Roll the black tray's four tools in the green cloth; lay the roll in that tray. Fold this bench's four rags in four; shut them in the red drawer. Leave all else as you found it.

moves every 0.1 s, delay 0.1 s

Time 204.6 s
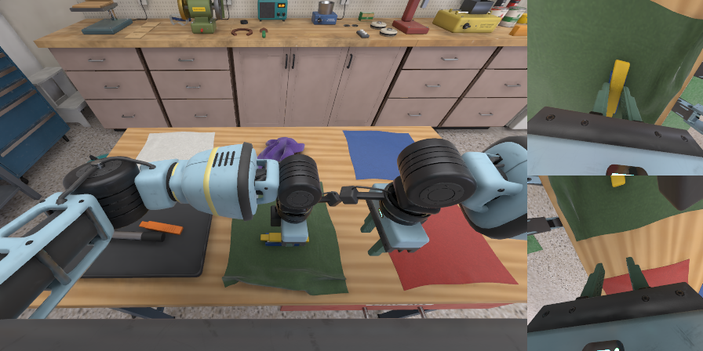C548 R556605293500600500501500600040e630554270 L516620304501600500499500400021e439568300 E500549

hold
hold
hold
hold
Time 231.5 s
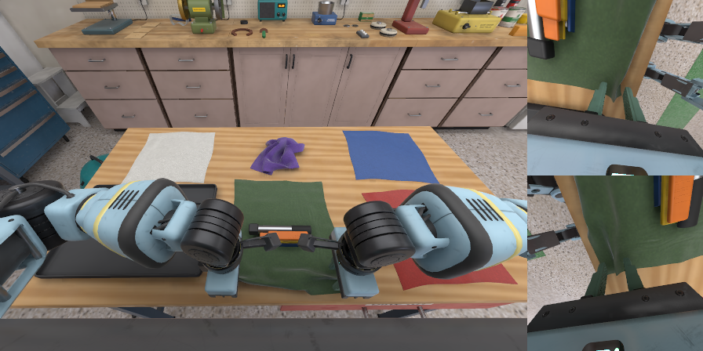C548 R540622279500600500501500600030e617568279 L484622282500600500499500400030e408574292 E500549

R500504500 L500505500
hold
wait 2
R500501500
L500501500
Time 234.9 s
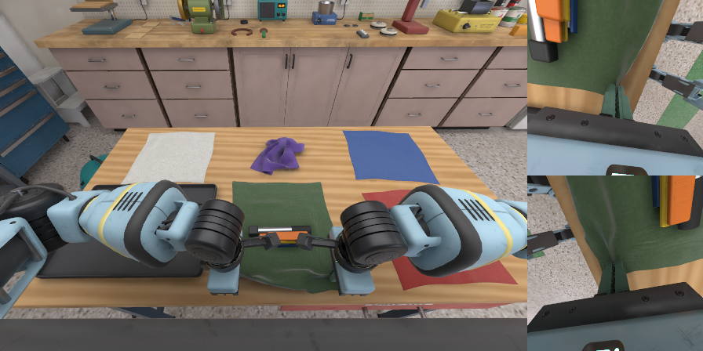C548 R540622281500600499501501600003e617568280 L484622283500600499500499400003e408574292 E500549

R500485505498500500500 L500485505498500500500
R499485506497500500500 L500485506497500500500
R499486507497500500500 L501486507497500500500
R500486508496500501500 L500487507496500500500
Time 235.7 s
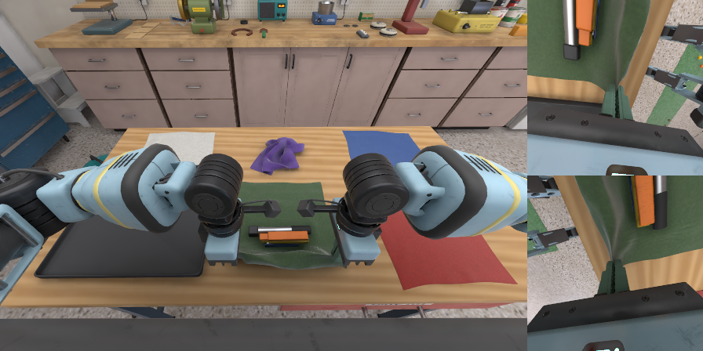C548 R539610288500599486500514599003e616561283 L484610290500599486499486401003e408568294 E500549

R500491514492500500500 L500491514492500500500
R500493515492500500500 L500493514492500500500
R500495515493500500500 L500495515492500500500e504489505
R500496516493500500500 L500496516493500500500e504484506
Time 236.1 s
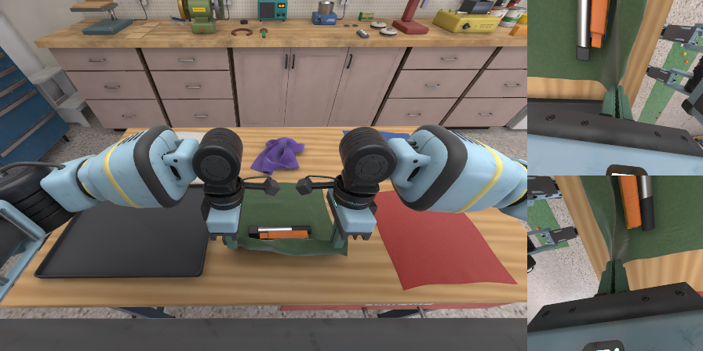C548 R539606295500596473500527596003e613560285 L484606297500596473499473404003e409565296 E500549

R500497516493500500500 L500497517493500500500e505489505
R501497516493500500500 L500498517493500500500
R500500515493500500500 L500501516493500500500
R500503515493500500500e491498506 L500503515493500500500
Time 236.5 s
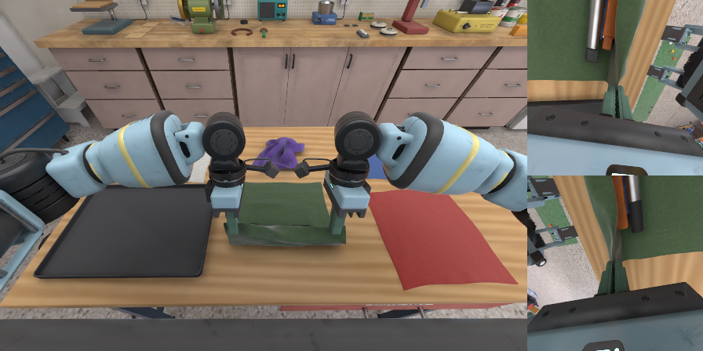C548 R539606302500593463501537593003e609560288 L484606304500593463499463407003e412562297 E500549

R500507514493500500500e491495506 L500507514493500501500
R500510514493500500500e490494507 L500510514494500501500e510498503
R501512513494500500500e490499506 L500512513495500500500e509495504
R501513511495500500500e491504505 L500513512495500500500e509498503
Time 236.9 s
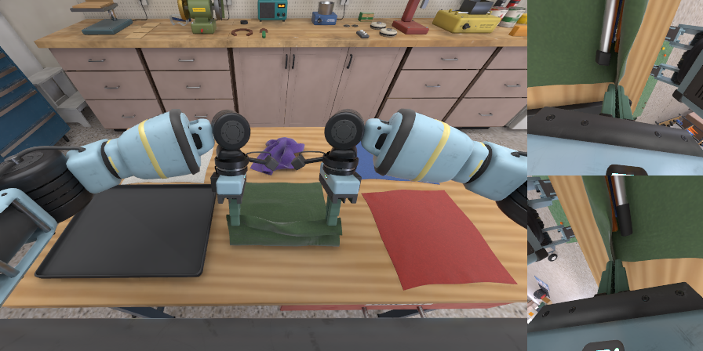C548 R540610308500589455500545589003e605559291 L484610310500589455499455411003e416562299 E500549

R500513509496500500500 L500513510496500500500
R500513507497500500500 L500513507497500500500
R500513506497500500500 L500513506497500500500
R500514505 L500514505497500500500
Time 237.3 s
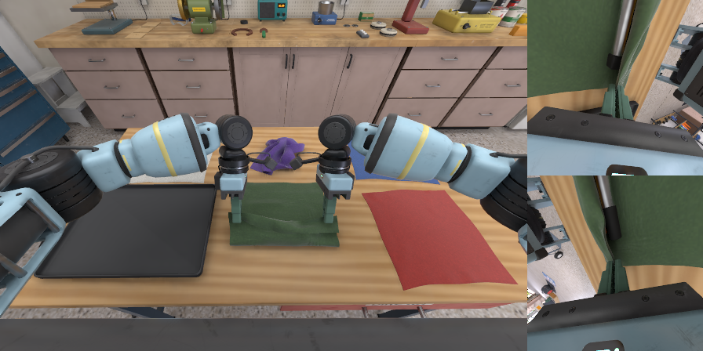C548 R540616312500586449500551586003e601562292 L485616314500586449499449414003e420564299 E500549

R500512504498500500500 L500512504
R500508503 L500509503499500500500
R500505502
hold
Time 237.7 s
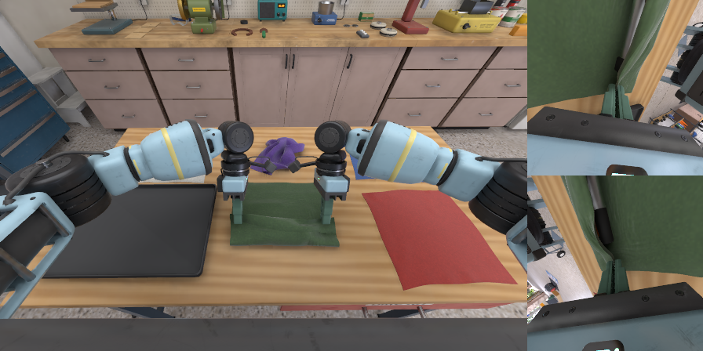C548 R540619313500586448500552586003e600564293 L484619315500585448499448415003e422566299 E500549

R500500500
hold
R500500500 L500500501
R500502501 L499502502
R500503503 L499504503
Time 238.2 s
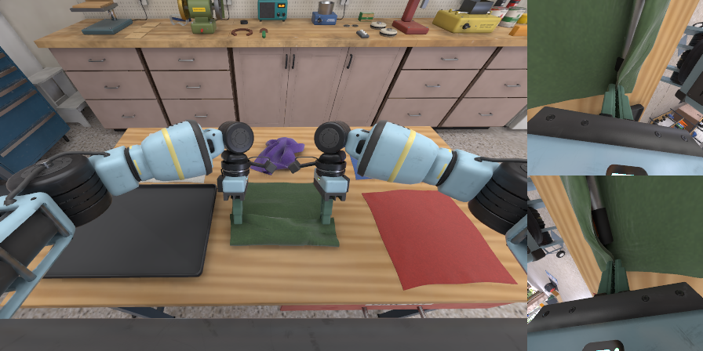C548 R540619313500586448500552586003e600564293 L484619315500585448499448415003e422566299 E500549

R500504504499500500500 L499505505
R501504505 L499504506
R501504505 L499503506
R500502505500500500510 L499502505500500501509
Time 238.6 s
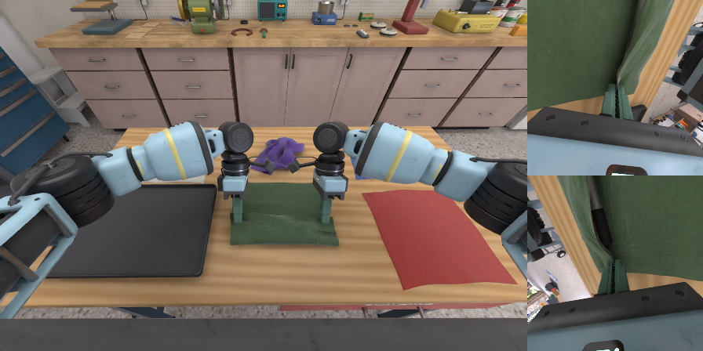C548 R540621315500585448500552585003e598564293 L484621317500585448499448415003e423566299 E500549

R500500504 L500500504
R500499504501500500518 L500499505501500500517
R500498505503500500500 L500498505503500500500
R500497506503500500505 L500498506503500500506
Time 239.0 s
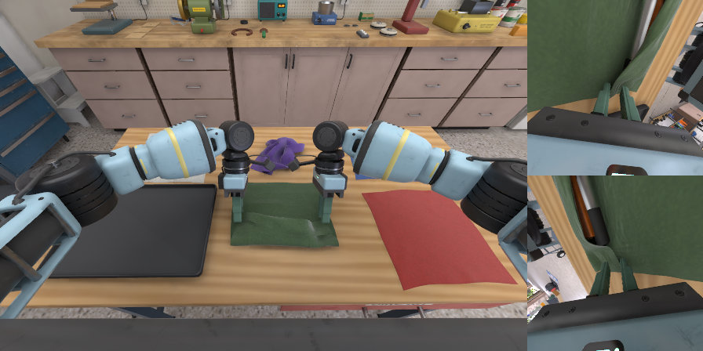C548 R540621316500586448500552586023e597564294 L484621319500586449500449414022e424566299 E500549

R500495510504500500500 L500495510504500500500
R500493514506500500505 L501493514506500500504
R500491517507500500500 L501491517507500500500
R501491518508500500503 L500491518508500500503
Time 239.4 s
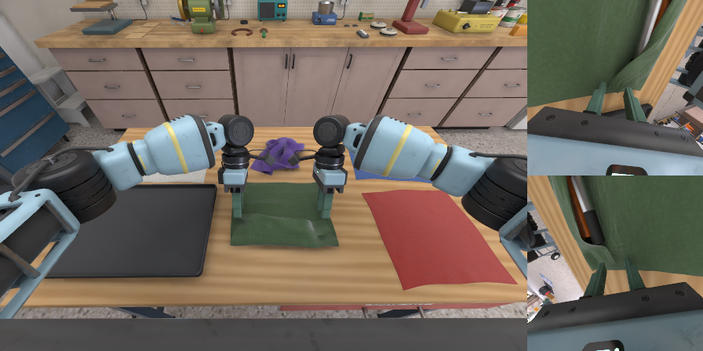C548 R540618321499589455500545589033e597562294 L484618324499589455500455411032e425563300 E500549

R500492517509500500500 L500492518509500500500
R500492516510500500500 L500493516510500500503e496488502
R500493516511500500500e504489500 L500493515511500500500
R501493516511500499504 L500493515511500500500
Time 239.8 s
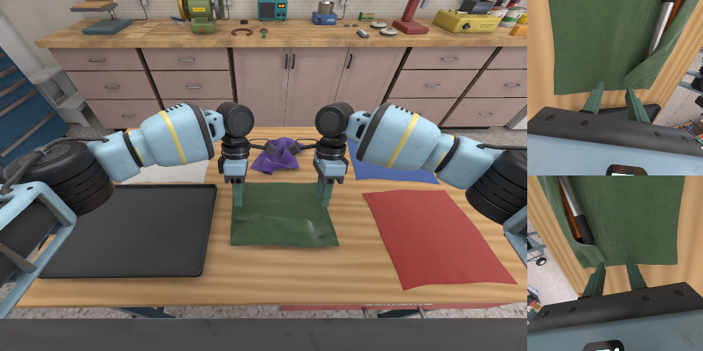C548 R540615329499595468500532595036e598558295 L484615331499595468500468405038e424558301 E500549

R500494515511500499500 L500494515511500499500
R500497514511500500500 L500497514510500500500
R500499514510500500500 L500499514510500500500
R501502515509500500500 L501502515510500500500
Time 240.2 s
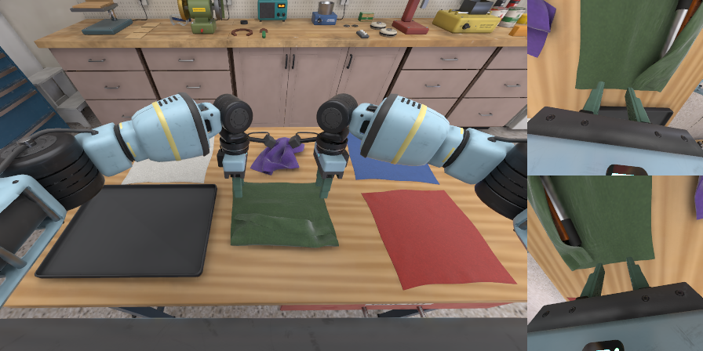C548 R540613335500599483500517599040e599556295 L484613337499599483500483401038e422556301 E500549

R501507515509500500500 L500507515509500500500
R500510514509500500500 L500510514509500500500
R500511512507500500500 L500511512507500500500
R500509509505500500500 L500508509505500500500
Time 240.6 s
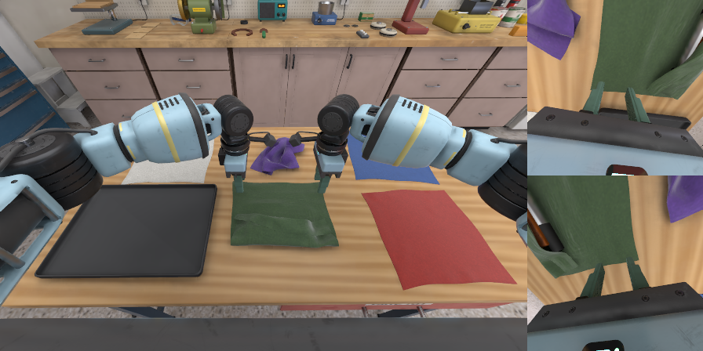C548 R540616341500600496500504600040e600557294 L484616343499600496500496400038e422557301 E500549

R500505504503500500500 L500504505
R500501501 L500502501501501500500
hold
hold
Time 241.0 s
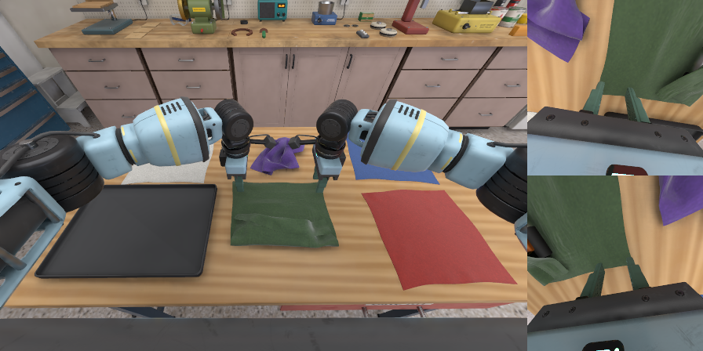C548 R540618343500600500500500600040e600558294 L484618345500600500499500400038e422558301 E500549

R499503501 L498502501
R499505502 L497504502500499499500
R499508501 L496507502
R499508501 L497508502
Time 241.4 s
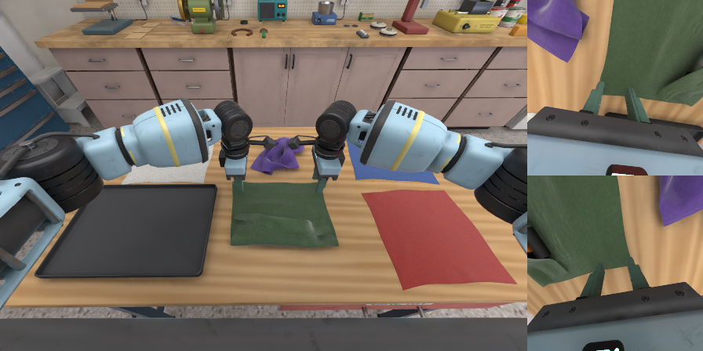C548 R540619344500600500500500600040e599559294 L483619346500600500500500400038e421559301 E500549

R499509501 L498508501
R500508501 L500507501
R500507500 L500506500
R500506500 L500505500
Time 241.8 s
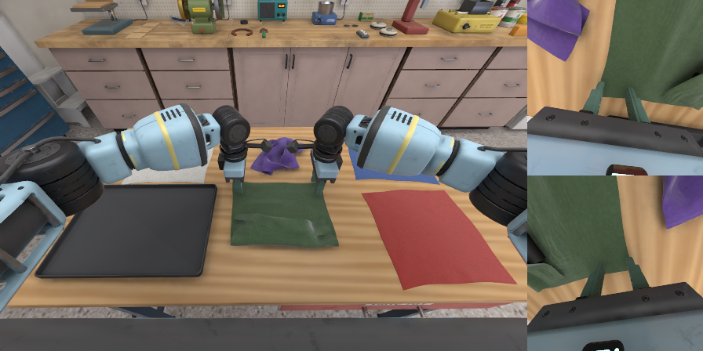C548 R539623344500600500500500600040e598560294 L483622346500600500500500400038e421560300 E500549

L500503500
hold
hold
hold
R500501499 L500501500
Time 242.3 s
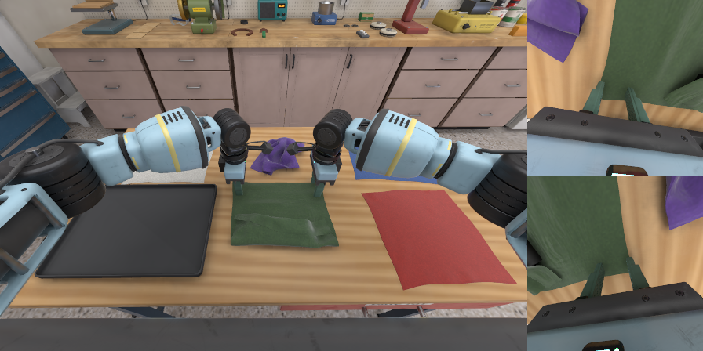C548 R539624344500600500500500600040e598561294 L483623346500600500500500400038e421561300 E500549

R500503499 L500503500
R500504500 L500504500
R500504501 L500503500
R500504500500500500497 L500504500
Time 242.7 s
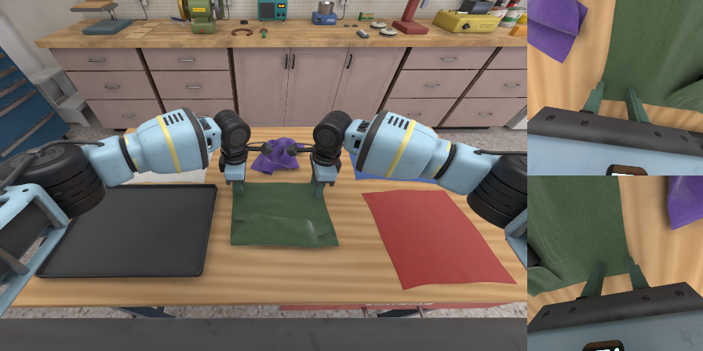C548 R539625344500600500500500600040e598561294 L483624346500600500500500400038e421561300 E500549

R500504500500500500490 L500504500500500500493
R500504499500500500495
R500504499500500499497 L500503499500500500490
R501504499
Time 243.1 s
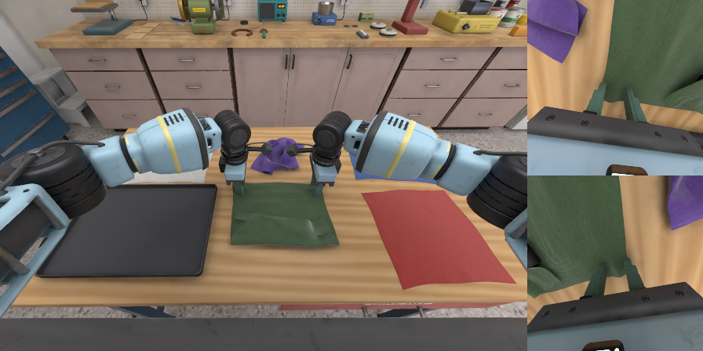C548 R539625344500600501500499600028e598561294 L483624346500600500500500400027e421561300 E500549

R501504499499500500494 L499503499500500500495
R501504498 L500503498
R500504498500500500494 L500503498500500500495
R500504498
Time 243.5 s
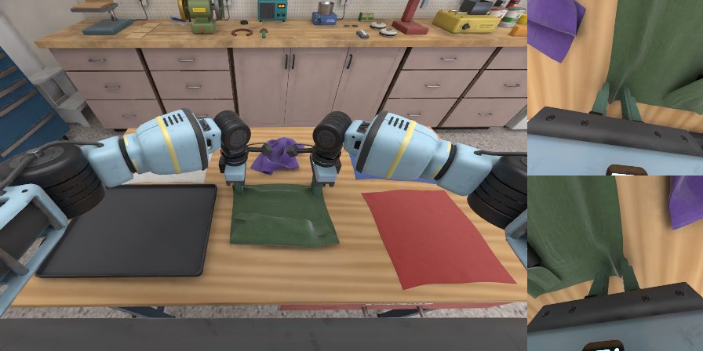C548 R539625343500600501500499600016e599561294 L483624346500600500500500400017e421561300 E500549

R501504498499500500495 L499503499500500500494
L499503498
R501504498500501500494 L499504498500500500494
R501504497500501500494 L499503498499500500494
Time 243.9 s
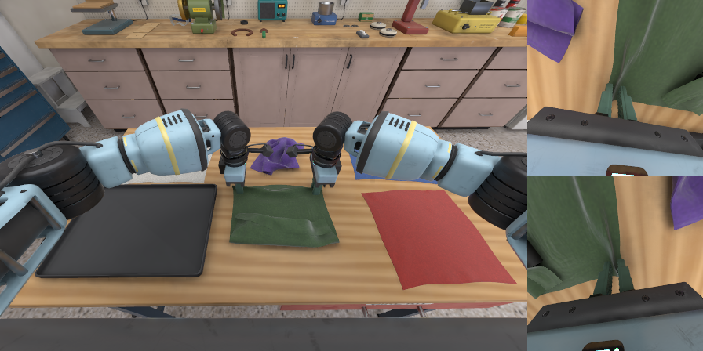C548 R539625343500600501501499600004e599562294 L483624345501600501499501400003e420561300 E500549

R501504496 L499503497
hold
hold
hold
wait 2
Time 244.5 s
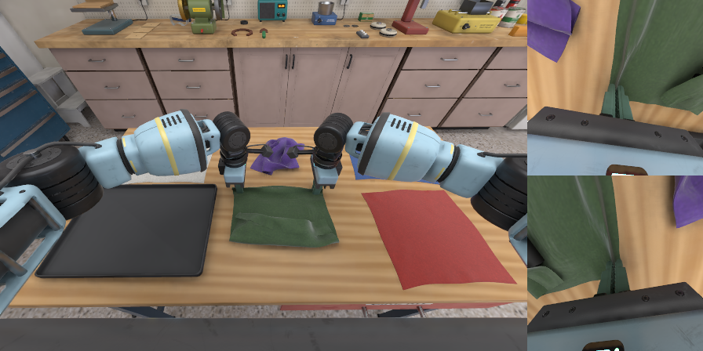C548 R539625342500600501501499600004e600562293 L483624344501600500499500400003e420561300 E500549

R500500498 L500500498500500500500
R501496497500500499500 L500496497501500501500
R501490497 L501490497
R501485496501500500500 L501486496502500500500
R500483495502500500500 L501484494503500500500
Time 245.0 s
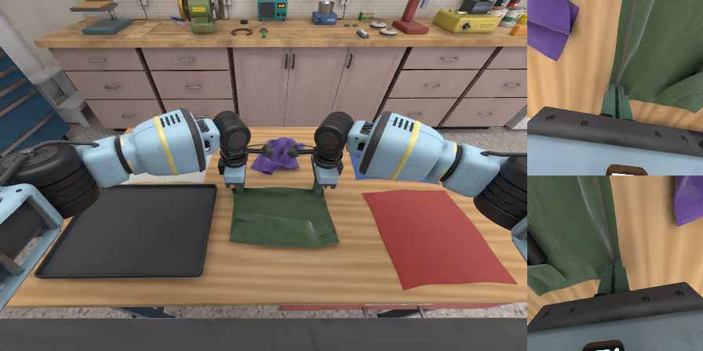C548 R539622340500600501501499600003e601560293 L483621343500600502499502400003e419560300 E500549

R500482494503500500500 L500483493
R500482493503500500500 L500482492502500500500
R500482491503500500500 L500482490503500500500
R500479487503500500500 L500480487504500500500
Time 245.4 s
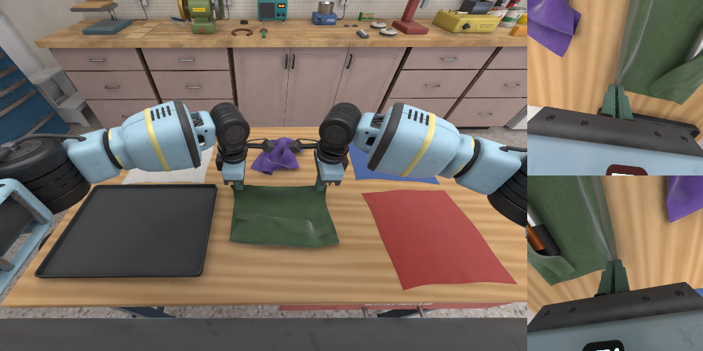C548 R540614338500600505501495600003e604557292 L483614340500600506499506400003e415556300 E500549

R500478484504500500500 L500478484504500500500
R500479482504500500500 L500479481505500500500
R500481481505500500500 L500482480505500500500
R500484479505500499500 L500484480504500500500e491489498
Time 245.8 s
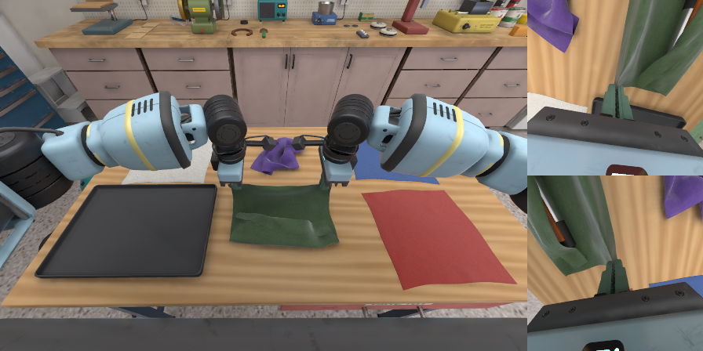C548 R540605331500599512501488599003e609553289 L483605333500599513499513401003e410553299 E500549

R499488479504500499500 L500487479504500500500
R499489478505500500500e509492495 L500489477505500500500
R500489476505500500500 L500490476505500500500
R500491475504500500500 L499491475504500500500
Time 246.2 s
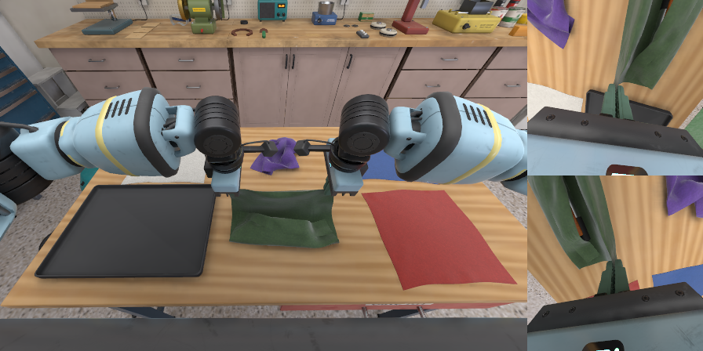C548 R540599321501598520501480598003e613550287 L483599323500598520499520402003e407549298 E500549

R499493475503500500500 L500493474503500500500
R499497475502500500500 L500497474502500500500
R500500475501500500500 L500500474
R500506474 L500505474
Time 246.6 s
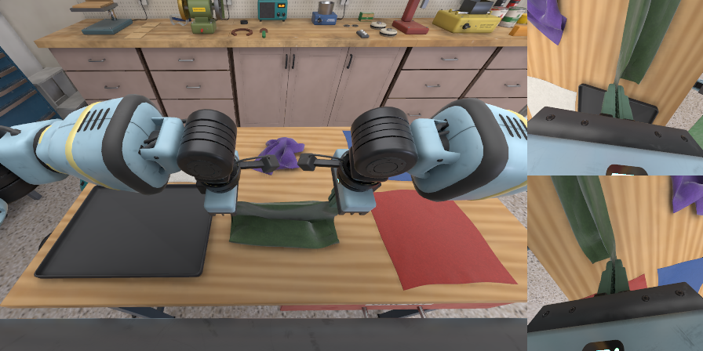C548 R540597308501597524501476597003e616550285 L483597311500597525500525403003e406549297 E500549

R499510474 L500509474
R499513475 L500513475e502505500
R500514477 L500515477
R500516481 L500516480499500500500
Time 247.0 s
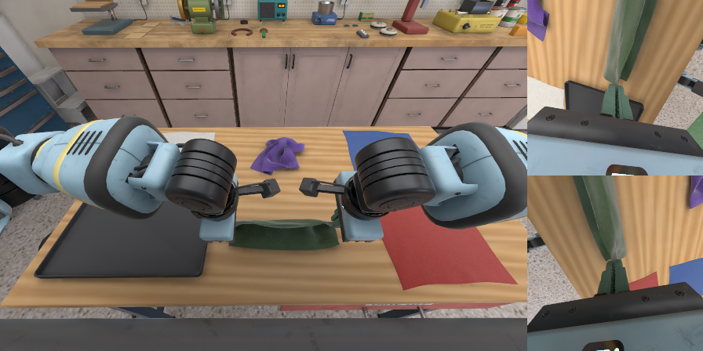C548 R539601299501597524501476597003e616553284 L483601301500597525500525403003e407552297 E500549

R500518484499500500500 L500517483
R499520486498500500500 L500519486498500500500
R500521487497500500500 L500521488497500500500
R500521490497500500500e500509498 L500520490496500500500
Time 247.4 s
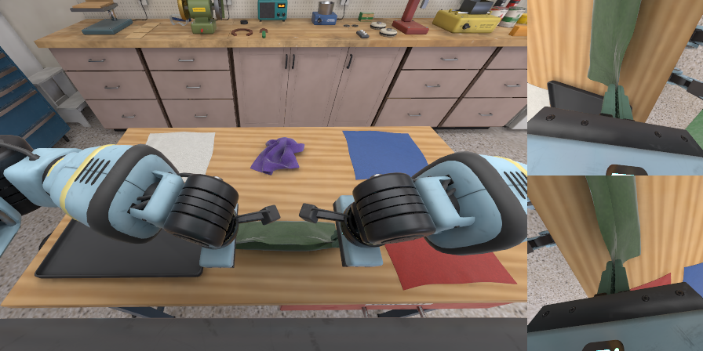C548 R539609292501598522501478598003e616559283 L483609294500597523500523403003e408557297 E500549

R500519493497500500500 L500518492497500500500
R500517496497500500500 L500517495497500500500
R500516497497500500500 L500516497497500500500
R500514497 L499515497497500500500
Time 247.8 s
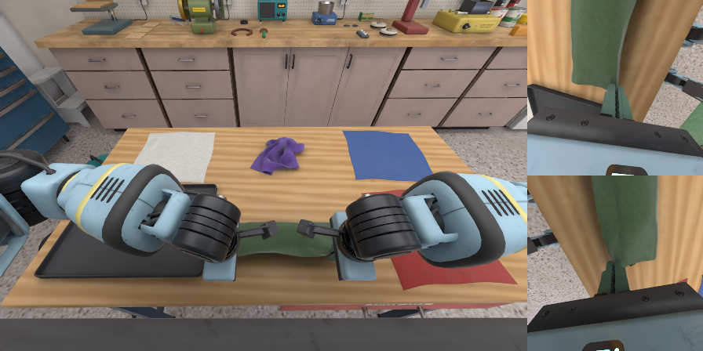C548 R539617289501599517501483599003e616562282 L483617291500598518500518402003e407562296 E500549

R501513497498499500500 L499513497498500500500
R500510499498500500500 L500510498
R500507499 L501507499499501500500
R500504499499500500500
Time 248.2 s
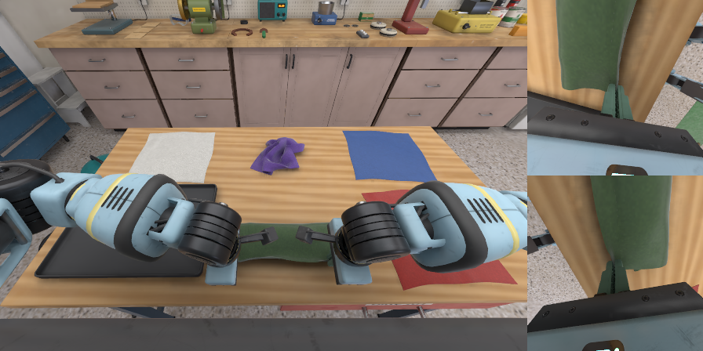C548 R539622288501599514501486599003e616564282 L483622290500599516499516401003e407565295 E500549

L500501500499500500500
hold
hold
R500500500500500500505 L500500499500500500506
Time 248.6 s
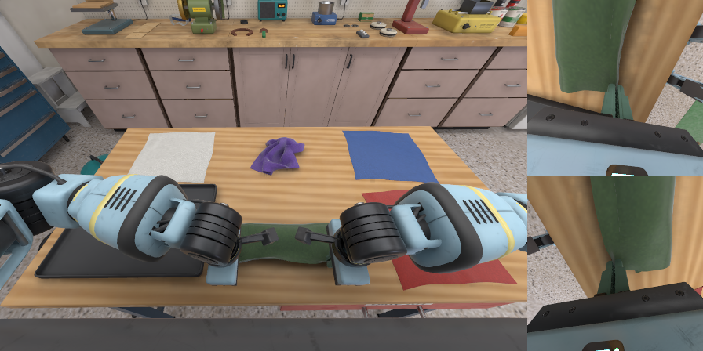C548 R539622288501599514501486599003e616565281 L483622290500599515499515401003e407565295 E500549

R500500499500500500513 L500500498500500500513
R500500498 L500500498
R500500497500500500507 L500500497500500500507
R500500496 L500500496
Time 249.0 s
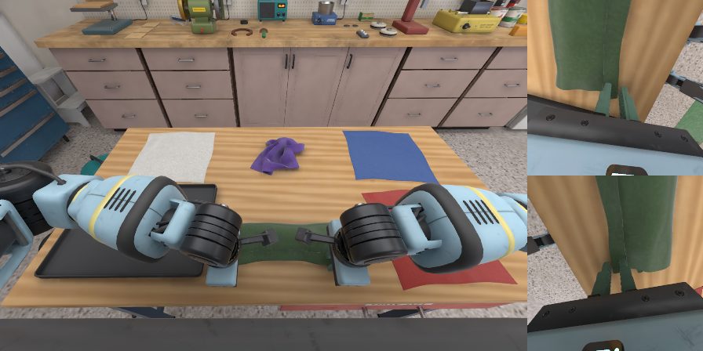C548 R539622288501599514501486599022e616565281 L483622290500599515499515401022e407565295 E500549

R500500495 L500500495
R500499493497500500500 L500500493497500500500
R500499491494500500503 L500499491493500500503
R500499490491500500500 L500499490490500500500
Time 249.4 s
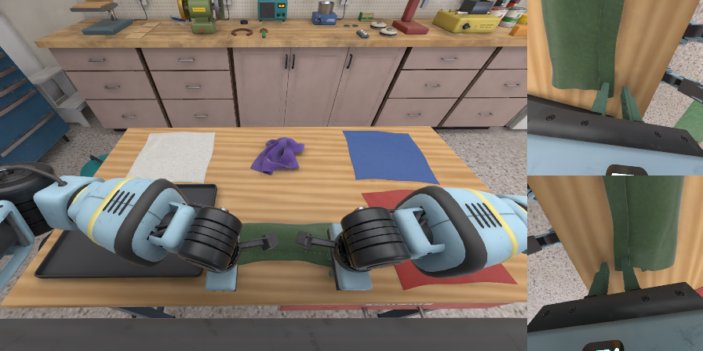C548 R539622285501599511501489599026e616565281 L483622287500599512499512401026e407566295 E500549

R500498491490500500505 L500498491490500500504
R501492496493500500500 L500492496494500500500
R503486501498500500507 L501486500498500500506
R506480504 L502480503e503485505
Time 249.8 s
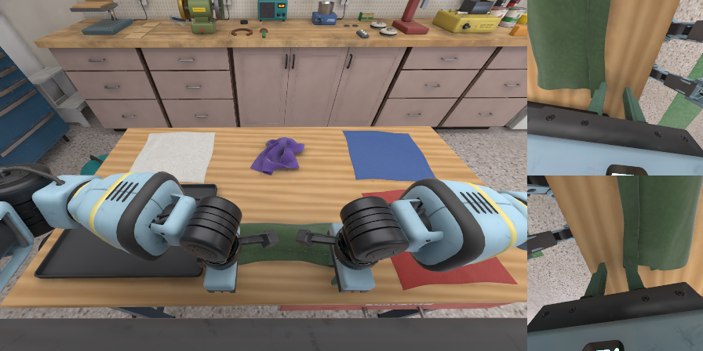C548 R540619282501600500501500600038e617563281 L483619284500600501499501400036e407565295 E500549

R508478505 L504477504500500500506
R511478507 L506479506
R514481508499500500500 L508483509500500500511
R519485510 L513487514
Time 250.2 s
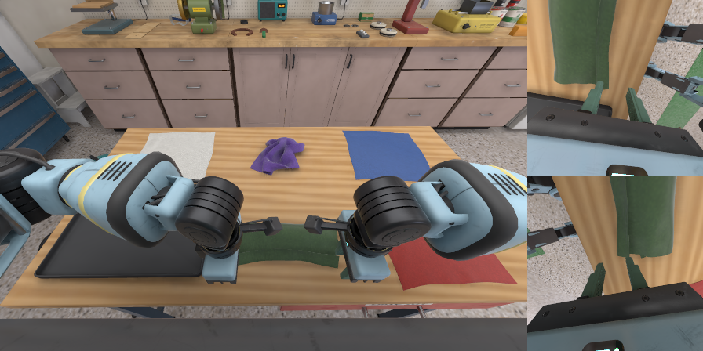C548 R544611285501600501501499600038e621557279 L485611286500600501499501400048e409559297 E500549

R525488512500500500503e521485481 L521490518500500500513
R531489513 L528492522
R535489514 L532493525500500500509
R535491514 L531495525
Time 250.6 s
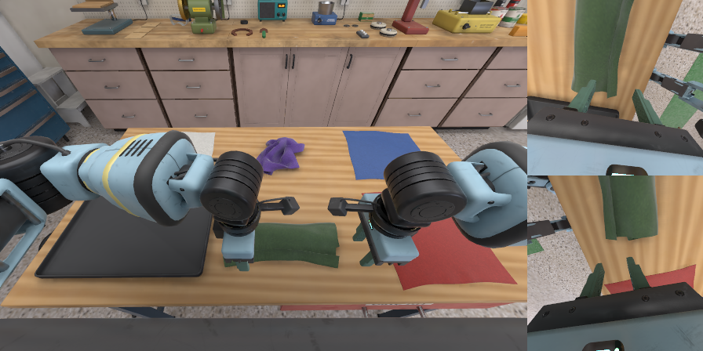C548 R555605290501600500501500600041e631552269 L495607295500600500499500400072e420556301 E500549

R532492513 L529496523500500500503
R528493510 L523499518
R524494509 L519502513
R522495508500500500500 L515506510
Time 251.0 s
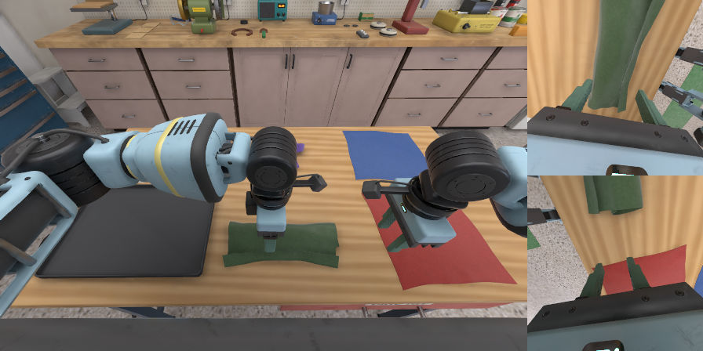C548 R569602296501600501501499600041e637549259 L507606304500600500499500400077e430556302 E500549

R520495507 L513508508
R516496505 L511508507
R510497504 L508506505501500500503
R506499502
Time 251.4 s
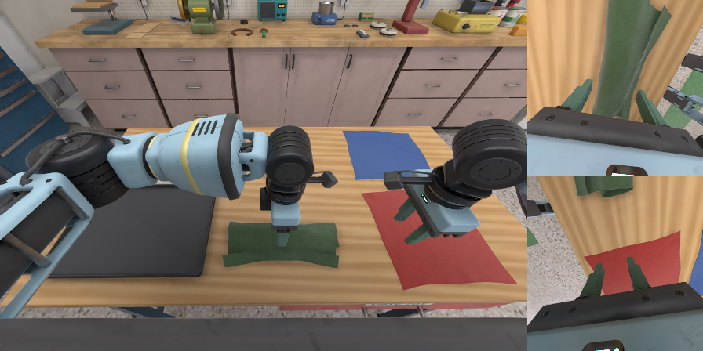C548 R576600298500600500501500600041e640548255 L511608307500600500499500400079e435557303 E500549

hold
R500500500
L500500500
hold
hold
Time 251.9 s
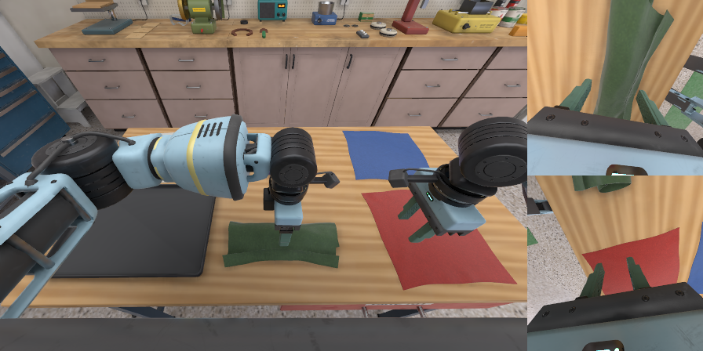C548 R577600299500600501501499600041e640548254 L512609307500600500499500400080e435557303 E500549

L500501500500500500497
L501503501
L501505502499500500495
L501506502
L500506502
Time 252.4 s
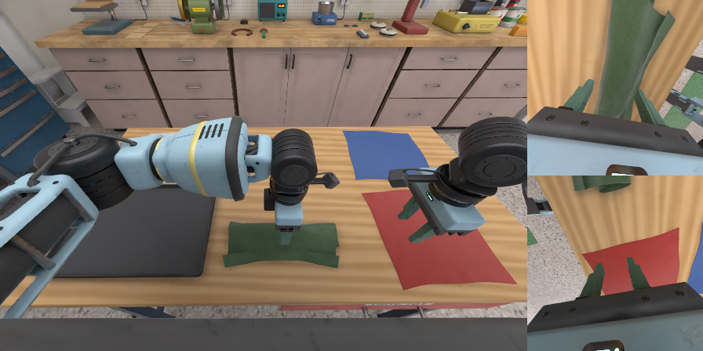C548 R577600299500600501501499600041e640548254 L512610308500600500499500400074e436558302 E500549

L500506501
L500505501
L501505501
L501506501
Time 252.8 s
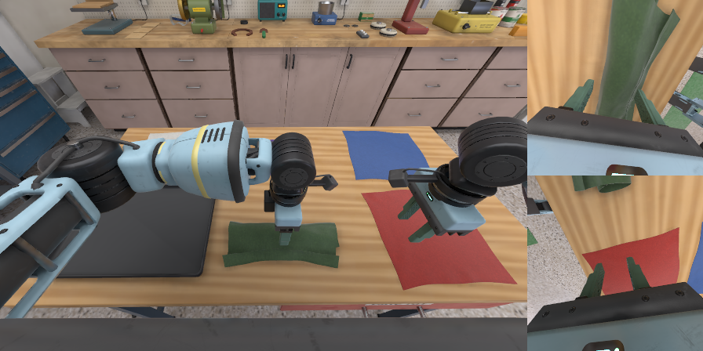C548 R577600299500600501501499600041e640548254 L512613308500600500499500400074e436559302 E500549

L500506500
L500506500
L500505500
L500506500
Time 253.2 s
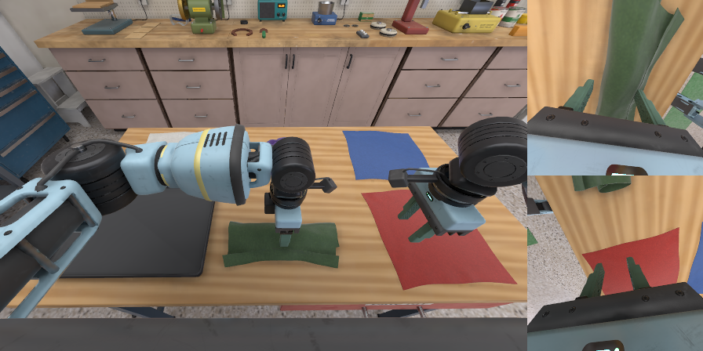C548 R577600299500600501501499600041e640548254 L513615308500600500499500400074e436561302 E500549

L500506500
L500506500
L500505500
L500506500
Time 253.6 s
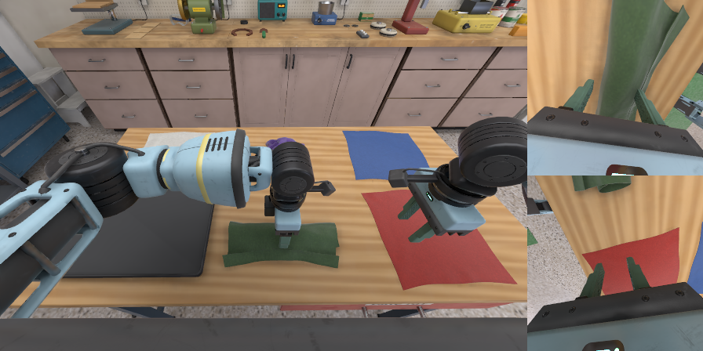C548 R577600299500600501501499600041e640548254 L513618308500600500499500400074e436562302 E500549

L500506500
L500506500
L500505500
L500506500
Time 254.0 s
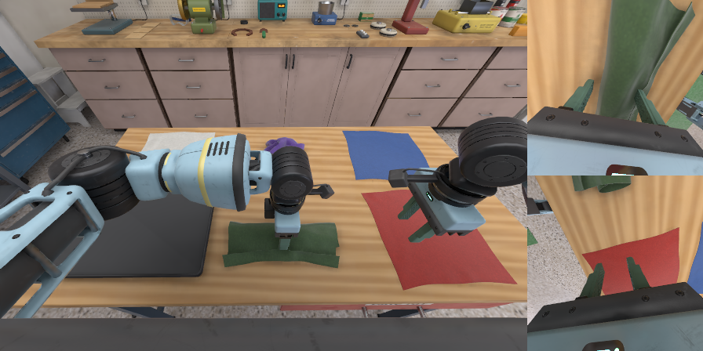C548 R577600299500600501501499600041e640548254 L513620308500600500499500400074e436563301 E500549

L500506500e499500501
L500506500e499500501
L500506501500500500497e499502500
Le499501499
